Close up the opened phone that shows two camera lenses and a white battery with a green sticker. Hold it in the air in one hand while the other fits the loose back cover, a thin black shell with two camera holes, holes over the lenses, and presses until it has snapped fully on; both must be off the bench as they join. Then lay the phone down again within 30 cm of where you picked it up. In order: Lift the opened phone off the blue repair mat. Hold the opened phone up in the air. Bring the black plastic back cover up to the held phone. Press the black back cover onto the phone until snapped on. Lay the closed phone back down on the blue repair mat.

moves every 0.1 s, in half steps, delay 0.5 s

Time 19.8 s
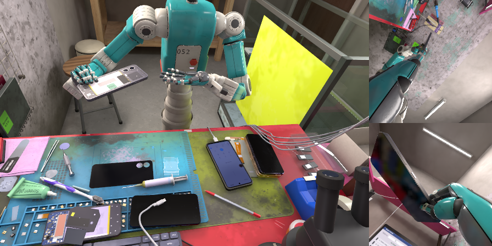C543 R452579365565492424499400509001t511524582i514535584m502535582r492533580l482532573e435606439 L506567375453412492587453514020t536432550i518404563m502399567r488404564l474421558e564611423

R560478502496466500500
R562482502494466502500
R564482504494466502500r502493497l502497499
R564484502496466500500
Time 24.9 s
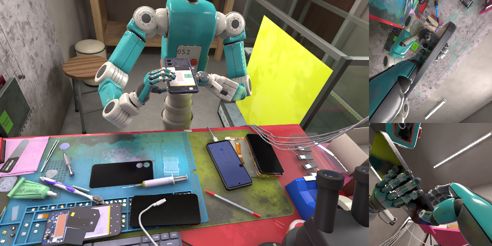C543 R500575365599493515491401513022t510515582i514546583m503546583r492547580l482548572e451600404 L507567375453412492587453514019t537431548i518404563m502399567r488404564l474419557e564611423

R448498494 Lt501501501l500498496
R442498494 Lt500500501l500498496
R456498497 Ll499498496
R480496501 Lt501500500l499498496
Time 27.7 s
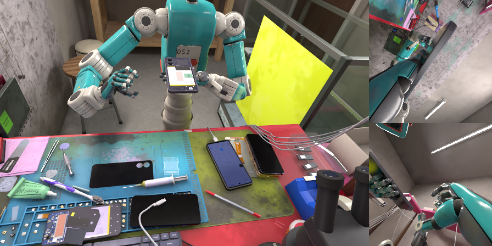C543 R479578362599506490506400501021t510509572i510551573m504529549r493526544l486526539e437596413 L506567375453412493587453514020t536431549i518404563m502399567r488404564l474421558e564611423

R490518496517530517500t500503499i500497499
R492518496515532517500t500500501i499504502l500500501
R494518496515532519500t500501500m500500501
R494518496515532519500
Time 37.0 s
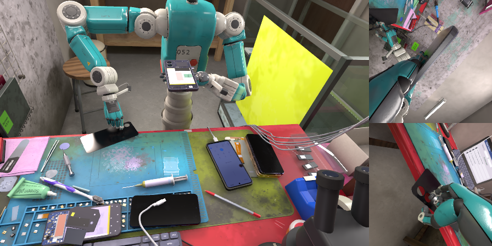C543 R459629376500600500545500411008t512518572i511544573m504529549r494526543l486526539e421566427 L506567375453412492587453514019t532430549i518404563m502399567r488404563l474417554e564611423

R486476502 Lr500502502
R486480502 Lr500499499
Lr500498498
R498496504 Lr500498497l500498498
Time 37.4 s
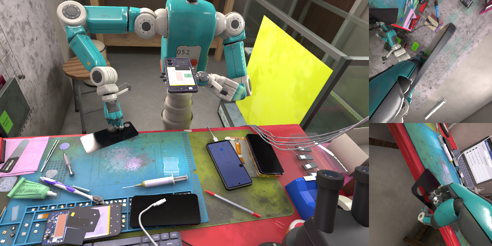C543 R459628376500600500545500411008t512518572i511544573m504529549r494526543l486526539e421565427 L506567375453412492587453514019t532430549i518404563m502399567r488404565l474419557e564611423

Lr500499498l500500499
Lr500501501
Lr500500499
hold
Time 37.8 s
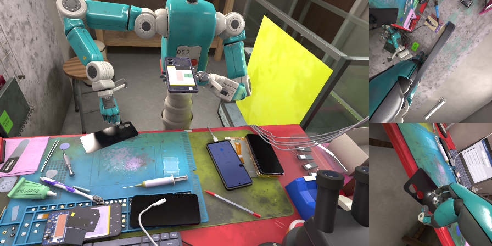C543 R457625376500600500545500411008t512518572i511544573m504529549r494526543l486526539e421560428 L507567375453412492587453514019t532430549i518404563m502399567r488406567l474420557e564611423

Ri500501501m500500501 Lr500499498
Rt500496505i499506506m499500508r500500503l500500501 Lr500499498
Rt499486510i500516510m499509523r499501516l501499509 Lr500499497l500500501
Rt499479509i502521507m499524530r498518533l499506525 Lr500499497
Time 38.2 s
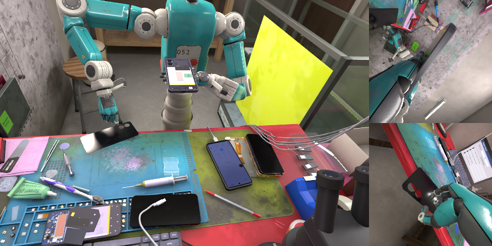C543 R456624376500600500545500411008t512518572i511544573m504529549r494526543l486526539e421559428 L506567375453412492587453514019t532430549i518404563m502399567r488405565l474419556e564611423

Rt499479503i502517501m499538523r497539532l496527530 Lr500499497l499500500
Rt499487499i502509499m499528510r499538519l493542518 Lr500499497l500500499
Rm500517501l496533504 Lr500499497
Rm500508500r501511499l500517496 Lr499499496
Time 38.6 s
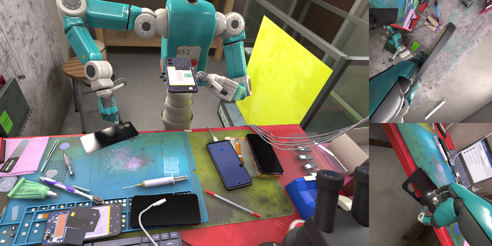C543 R456624376500600500545500411010t512517574i511546576m504529551r494526544l486526539e421560428 L506567375453412492587453514019t532430549i518404563m502399567r489405566l474419556e564611423

Ri501500500r500506499l501507497 Lr499498495l500500501
Re498512502 Lr500500498l500500501
Re496522508 Lr500500501
Lr500499500l500501502
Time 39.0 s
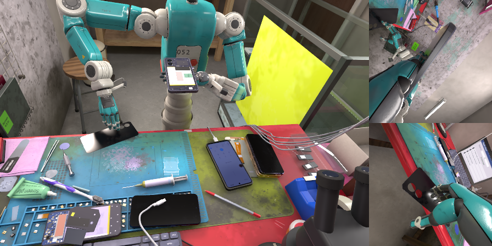C543 R456624376500600500545500411061t510494582i513568582m503562583r491559581l482550573e421560428 L506567375453412492587453514019t532430549i518404563m502399567r489405565l473419556e564611423

Re498520504 Lr500500501l500502502
Lr500502502l500502502
Re496520506 Ll500501501
Lr500501502l500500499
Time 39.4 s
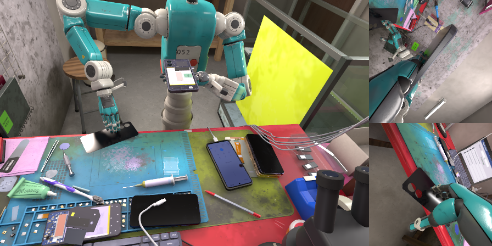C543 R456624376500600500545500411063t510492581i514569582m503570583r492570581l482568568e421561429 L507567375453412492587453514019t531430549i518404563m502399567r488403561l474418555e564611423

Re498516502 Lr500500501
hold
Re500516502 Le498498496
Ll500501501
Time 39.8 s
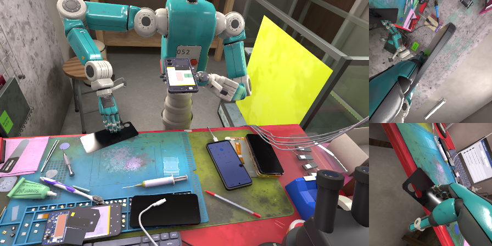C543 R456624376500600500545500411063t510492581i514569582m503570583r492570581l482568568e421563430 L506567375453412492587453514019t532430549i518404563m502399567r488403563l474419557e564611423

Re500516500 Le498496498
R502500502
Re500514500 Le498498500
Ll500501502
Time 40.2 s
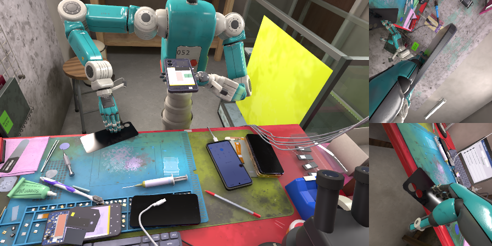C543 R456624376500600500545500411063t510492581i514569582m503570583r492570581l482568568e420566432 L506567375453412493587453514019t532430549i518404563m502399567r488404564l474419555e564611423

Rt500501500i500499500m500499500r500499500l500499500e500514502 Le500498498
R498494506492500496500t500514501i500485501m500488500r500488500l500490504
R494488508478498487500t500514501l500489504
R492488510469498483500t500512500i500488500m500489500r500490499l500488502 Ll500500501
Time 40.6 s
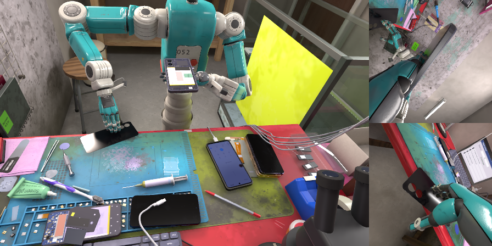C543 R456625376500600500545500411063t510492581i514569582m503570583r492570581l482568568e420568433 L506567375453412492587453514019t532430549i518404563m502399567r488404564l474419556e564611423

R490488510467498481500t500510500i500490500m500488500r500489500l500490500
R490490510467498481500t500512500i500490500m500488500r500488500
R490492510467498481500t500506500i500494500m500492500r500490500l499499499
R490494510467496481500t500505500i500496500m500495500l499498500
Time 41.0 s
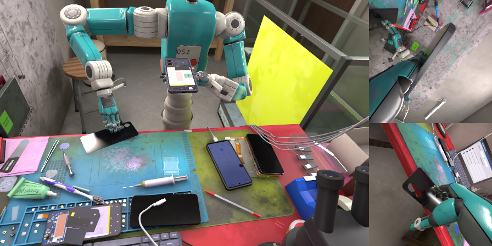C543 R456624376502600498545497411059t510496582i514565583m503566583r492566581l482563570e420570435 L507567375453412492587453514019t532430549i518404563m502399567r488404564l474419557e564611423

R490496510465496481500t500505499i500496499m500498499l500498500e500494504
R492498510465498479500t501511497i500493498m500497499r500499500e500498494 Ll501500500
R494500510467498479500t500501500i499500500m500499500e499502482
R494504508467498481500i500503501e499502468
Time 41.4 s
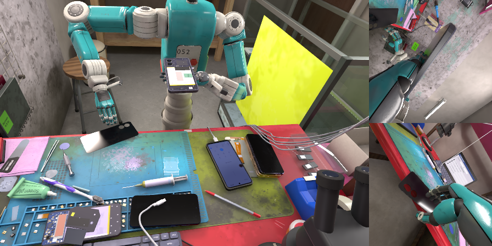C543 R454622377515596475544471415027t510512582i514548583m503550583r492551581l482548573e420570444 L506567375453412492587453514019t531430549i518404563m502399567r488404564l474419557e565611423

R496506508467498481500i500503501e498504450
R496508506465498481500e502510436 Ll499500499
R498512506465496481500t500499500e506522426
R500514506465496481500 Lr500500499l499501500
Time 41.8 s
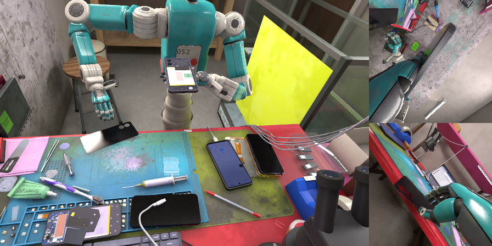C543 R452621378529583453540445427013t510520581i514542582m503545582r492545580l482546572e420570446 L506567375453412492587453514019t532430549i518404563m502399567r488404564l474419557e564611423

R500516506467498479500 Ll500501501
R500516502467498479500e528554439 Lr501500500l500502502
R502516502465498481500e531564457 Lr500500501
R502516502465498479500e533568473 Lr500500501
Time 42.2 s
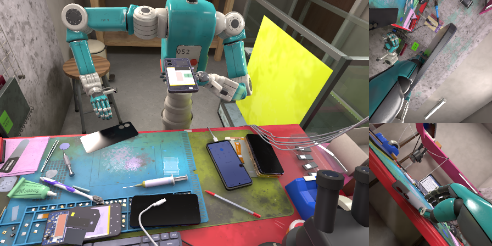C543 R451622379540565435531424443016t510518582i514544583m503544583r492545580l482546572e420570437 L506567375453412492587453514019t532430549i518404563m502399567r488404564l474419556e564611423

R502514498465498479500e537570483
R502512494467498481500e538568491 Lr500500499l501500501
R504508490467498481500e542568499
R504506490474498485500e536554503
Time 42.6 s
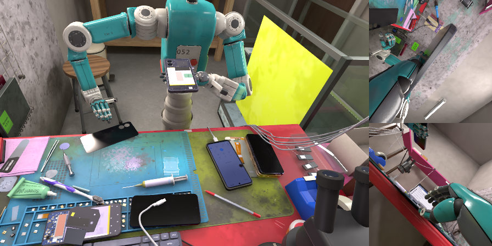C543 R451625379550541424520409464017t510518582i514544583m503544583r492545580l482546572e424579423 L507567375453412492587453514019t531430549i518404563m502399567r488404564l473419556e565611423

Lr500501500
Lr500499499l500500499
Lr500499499
hold
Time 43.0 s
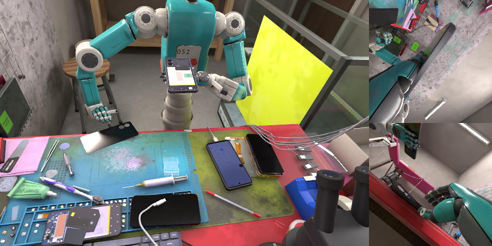C543 R451628378555513418506401489017t510518582i514544583m503544583r492545580l482546572e431593419 L506567375453412492587453514019t531430549i518404563m502399567r488404564l473419556e565611423

Lr500499498
Lr500500499l500500501
R504498496
R510496488 Lr500500499
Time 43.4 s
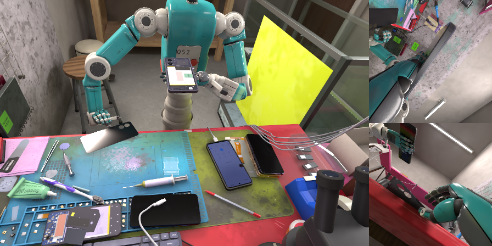C543 R451629377556500417500400500017t510518582i514544583m503544583r492545580l482546572e435600419 L507567375453412492587453514019t531430549i518404563m502399567r489405565l474420557e565611423

R517496481
R519496479
R513496484 Lr500500498
hold
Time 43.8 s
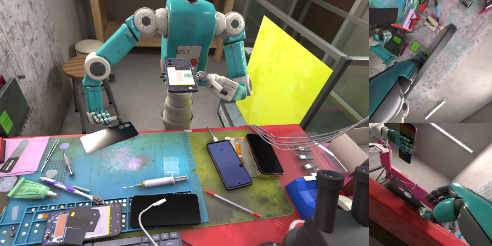C543 R451629377556500417500400500017t510518582i514544583m503544583r492545580l482546572e435600419 L506567375453412492587453514019t531430549i518404563m502399567r488404564l474419555e565611423

Lr500500498
R502498502 Lr499499497
Lr499499497
Rt500505500i500494500m500495500r500495500l500495500 Lr499498496
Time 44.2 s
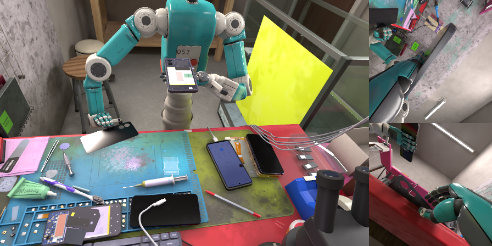C543 R454629373556500417500400500017t510518582i514544583m503544583r492545580l482546572e436600418 L507567375453412492587453514019t531430549i518404563m502399567r489405565l474419556e565611423

Lr500498496
Rt500505500i500494500m500495500r500495500l500495500 Lr500498496
Rt500505500i500494500m500495500r500495500l500494500 Lr500497495
Rt500505500i500494500m500495500r500495500l500494500 Lr500498497
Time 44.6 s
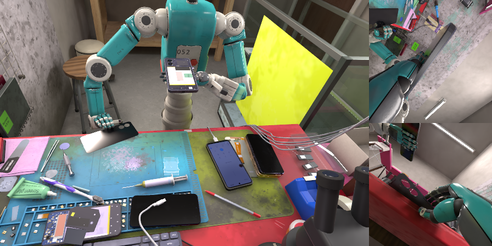C543 R454628372556500417500400500017t510518582i514544583m503544583r492545580l482546572e437600417 L506567375453412492587453514019t531430549i518404563m502399567r488405565l474419556e565611423

Rt499505500i500495499m500495500r500494500l500494500 Lr500499499
Rt499505500m500495500r500495500
Rt500508497i499495498m500499499r500493500l501494500 Lr500501500
Rt501515493i499493497m500498498r501497499 Lr500501500l499501501
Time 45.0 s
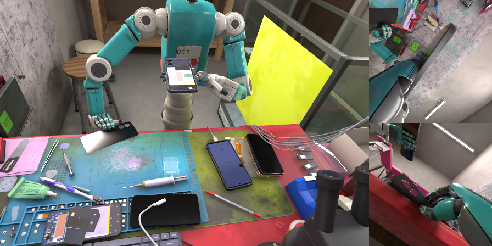C543 R454628372556500417500400500007t510522582i514538583m503540583r492540580l482541572e437600417 L506567375453412492587453514019t531430549i518404563m502399567r488403563l474419556e565611423

Rt502518491i499492497r501495498l501497499 Lr500502502
Rt502521490m500497498r501495497
Rt503523488i500492496r501496498
R502490502r501495498e494496508
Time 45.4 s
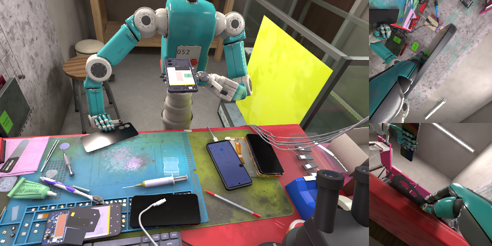C543 R454628372556500417500400500000t510525583i514533583m503534583r491534581l482534573e437600417 L506567375453412492587453514019t531430549i518404563m502399567r488403562l474418556e565611423

R502478504l500499499e482486513 Ll500501501
R500460504i501490495
R500440506498496500500t503520489i501488494m501497498r502495498l499500500
R502420506496490500500t501516492i500488495l498501500
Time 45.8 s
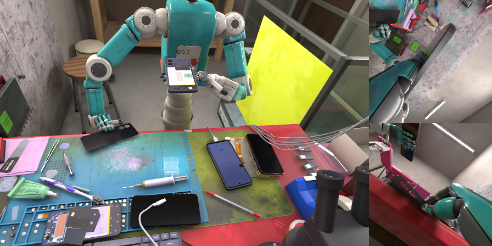C543 R454628372556500417500400500000t510525582i513531582m503533582r491533581l482532573e437600417 L507567375453412492587453514019t531430549i518404563m502399567r488404564l473419556e564611423

R502404504494482500500t499513494i498489495m500499499r501499499l500501500
R500396502492474500500t498515493i497488495m500498499 Ll501500500
R498394500492470500500t499517491i498487494
R500396500490468500500t500519490i498486493l499501500
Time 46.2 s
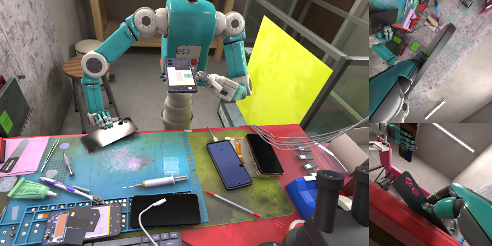C543 R454624372556500417500400500000t511528582i512534583m502533582r491531581l482530572e433596419 L506567375453412492587453514019t531430549i518404563m502399567r488405564l473419556e564611423

R504400500490466502500 Ll500501501
R508406500490466502500
R514414502490466500500t498512495i499489496m500499500r500500499
R524424505490466500500 Ll500501501
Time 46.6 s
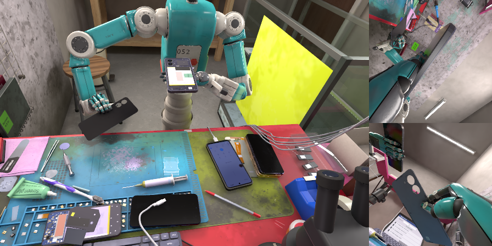C543 R454603373568497427500400504000t512527582i515534583m503533581r492530580l484529572e423578424 L506567375453412493587453514019t531430549i518404563m502399567r488405564l474419556e564611423

R532432507490466500500
R540442511490466500500t498514493i497491496r500501500l500501500
R548454514490468500500t498515493i497493497 Ll500501502
R554462514490468500500
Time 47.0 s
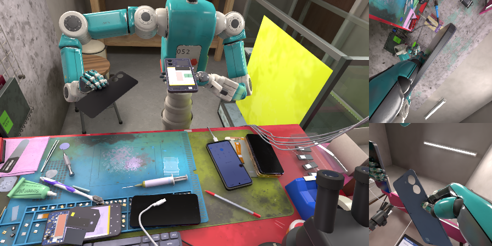C543 R455585373582494443499400510000t512528581i513534583m503533581r492530580l484528572e421572427 L506567375453412492587453514019t531430549i518404563m502399567r488405564l474419556e564611423

R560468514490466500500 Ll500501501
R566476514490466500500t498514494i497491496
R570484512490466500500
R576496507490466502500
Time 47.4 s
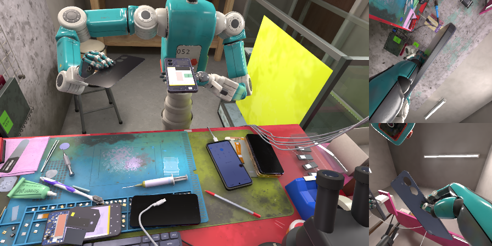C543 R461570374593490465496401516000t511526582i516533583m503533582r492531580l484529572e421570427 L506567375453412492587453514019t531430549i518404563m502399567r488405564l474419556e564611423

R582508501490468502500t499512494i501489495l500501500e542526431
R566512500494476500500t499512495i502488495l499501500e538520445 Ll500499498
R532506503l498501500
Ri499491496 Ll500499498
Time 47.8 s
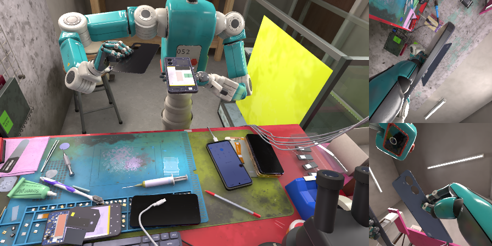C543 R474564377599488490491403521000t511527582i514534583m503533582r492532580l484529572e423572421 L506567375453412492587453514019t531430549i518404563m502399567r488405565l474420558e564611423

Ll499499497
Ll499499497
Rt499514494i497492497l499501500 Ll499499497
Ll500499497
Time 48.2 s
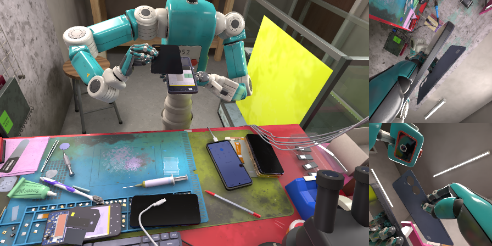C543 R489565378599489513486404525000t511527582i514534583m503533582r492532580l484529572e430577409 L507567375454412492587453514019t531430549i518404563m502399567r488405565l474420558e565611423

Ll500498496
Ll499498496
Ll499498496
Ll499498495
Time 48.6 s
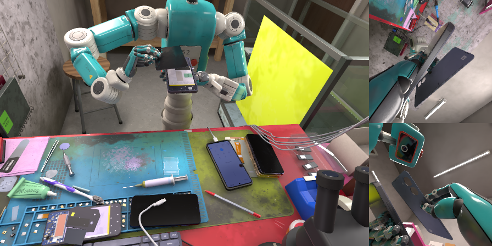C543 R490565378598489514486404525000t511526582i517533583m503533582r492532580l484529572e431578409 L506567375453412493587453514019t531430549i518404563m502399567r488405565l474420558e565611423

Ll499498495
Rm500500499l500500499 Ll500499498
Ll500500501
hold
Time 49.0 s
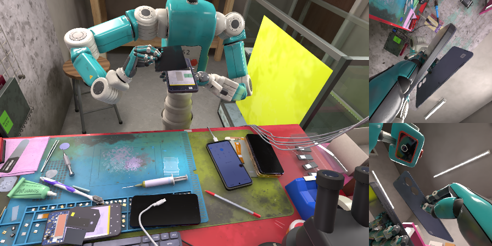C543 R490565378598489513486404525000t511526582i514533583m503533582r492532580l484529572e431578409 L506567375453412492587453514019t531430549i518404563m502399567r488405564l474418556e565611423

hold
Ll500501501
R502500502500500502500 Ll500502502
R504502502502498508500 Ll500501501
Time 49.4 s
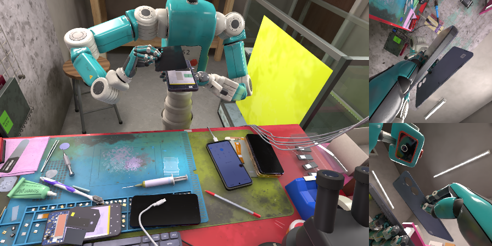C543 R490565378598489513486404525000t511526582i514533583m503533582r492532580l484529572e431578409 L507567375453412492587453514019t531430549i518404563m502399567r488404564l473417554e565611423

R506504502503496516500 Ll501501502
R506504502505496520500
R506506502505498520500
R504510502505498518500
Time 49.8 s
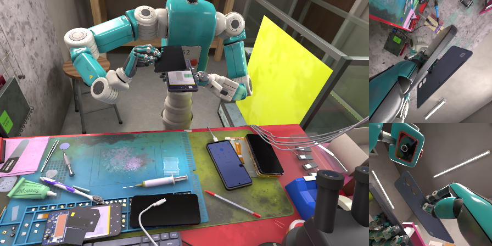C543 R490565378598489513486404525000t511526582i514533583m503533581r492532580l485528572e431578409 L506567375453412492587453514019t531430549i518404563m502399567r488404564l473418555e565611423

R504516502506498514500
R504520502504498508500 Ll500501501
R502520504
R502512504500500502500 Ll500501500
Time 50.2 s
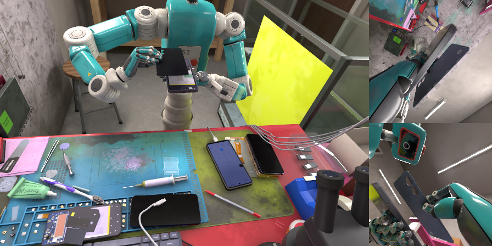C543 R490566378599500515496402521000t511526582i514533583m503533581r492532580l484528572e430577409 L506567375453412492587453514019t531430549i518404563m502399567r488404564l474418556e565611423

hold
hold
Ll500501501
hold
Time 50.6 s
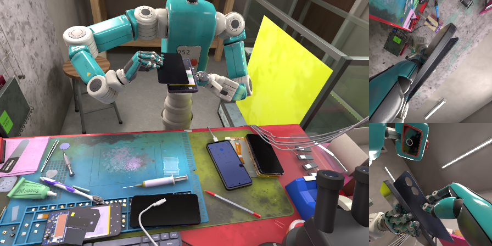C543 R491570378598507517504402518000t511526582i514533583m503533581r492532580l484529572e430576409 L506567375453412492587453514019t531430549i518404563m502399567r488405564l474419556e565611423

R502498504500502500500
R500500506500506500500 Ll501501502
R500502506500506500500
R500502504
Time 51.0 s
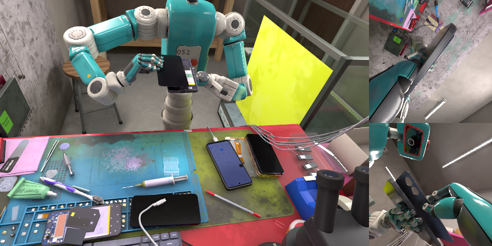C543 R491572378598508517505402518000t511526582i514533583m503533581r492532580l484529572e430577409 L506567375453412492587453514019t531430549i518404563m502399567r488405564l474419556e565611423

Rt500508497i499495498m500499500l499501500 Ll500501501
R502500504t500501500i500499500m500499500l499500500
Rt500498500i500502501m500502500r500502500l501500500
Rt500497500i500504501m500505500r500505500l499504501
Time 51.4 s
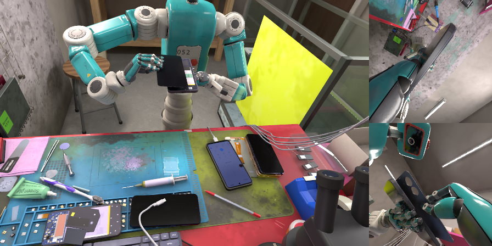C543 R491572378599508514505402518000t511526582i514533583m503533581r492532580l484529572e429577410 L506567375453412492587453514019t531430549i518404563m502399567r488405564l474419556e565611423

Rt499494500i501511500m500508501r500509500l499510502
Rt499494499i500510499l498513501
Rt499496500i500506499m500504501r500506501l497513501
Ri499501500l498509499 Ll500500501
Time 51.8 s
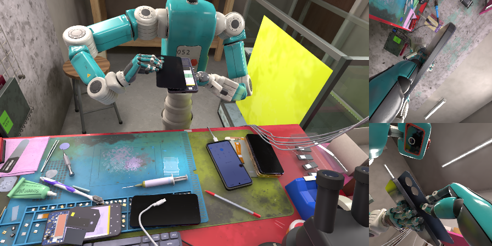C543 R491572378599508514505402518000t511525583i514534583m503533581r492532580l484528572e429577411 L507567375453412492587453514019t531430549i518404563m502399567r488405565l474419557e565611423

Rl499504499
Ri500499500l500502499 Ll500501500
Rl500500499
Ll500502502
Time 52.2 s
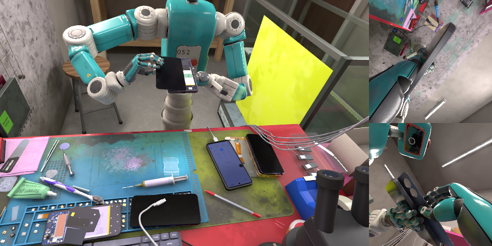C543 R491572378599508514505402518013t510519582i515543583m503541582r492540580l484538574e429577411 L506567375453412492587453514019t531430549i518404563m502399567r488405565l474419557e565611423

R498498502 Ll500499499
R488500502
R478500501 Ll500498497
R476500499
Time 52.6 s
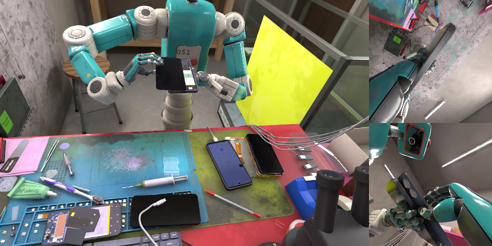C543 R491572378599508514505402518014t510518582i514542583m503542582r492543580l482544572e429577411 L506567375453412492587453514019t531430549i518404563m502399567r488405565l474420557e565611423

R480498499 Ll500500499
Ll500500498
Ll500500498
Ll500500498
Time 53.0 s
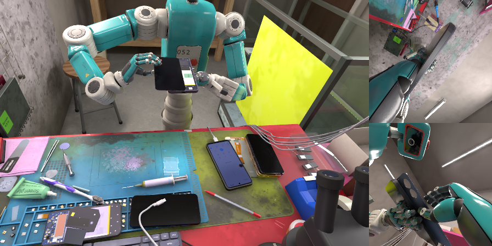C543 R489572378599508514505402518014t510518582i514542583m503542582r492543580l482544572e429577411 L507567375453412492587453514019t531430549i518404563m502399567r488405564l474419556e565611423

Ll499500497
Rt500506500i500494500m500496501r500495500l500496500 Ll499499497
Rt500507500
Rt500507500i500493500m500495500r500494500l500496500
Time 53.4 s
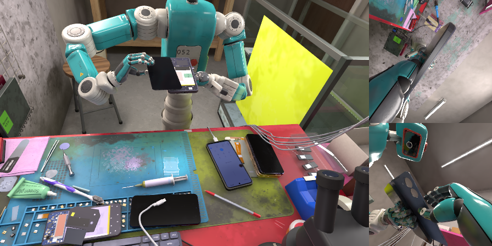C543 R485572377599508514505402518014t510518582i514542583m503542582r492543580l482544572e428576412 L506567375453412492587453514019t531430549i518404563m502399567r488405565l474419557e565611423

Rt500507499i500494499m500494499r500494500l500496500 Ll500499500
Rt500506499r500495500l500495500
Rt501508497i499495498m500498499r500493500l500493500 Ll500500501
Rt502516493i499491496m500497498l500493500 Ll501502503
Rt503522489i498488494m500495497
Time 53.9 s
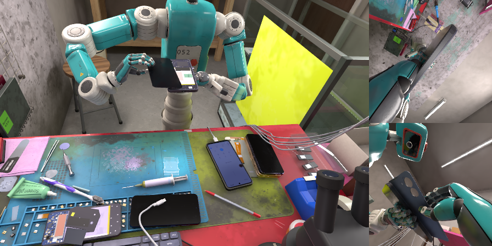C543 R485572377599508514505402518007t510522583i514538583m503539583r492539581l482541572e428576412 L506567375453412492587453514019t531430549i518404563m502399567r488404564l473418554e565611423

Rt502521489i498487494r501495497
Rr501494497 Ll500501501
Rm501497498
Rr502496498 Ll500501501
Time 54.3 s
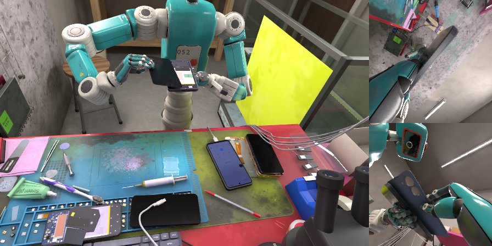C543 R485572377599508514505402518000t510526582i514534583m503534583r492533581l482535572e428576412 L506567375453412492587453514019t531430549i518404563m502399567r488404564l473417554e565611423

hold
R504498504500502498500
R510494504500506496500
R516492505502510492500
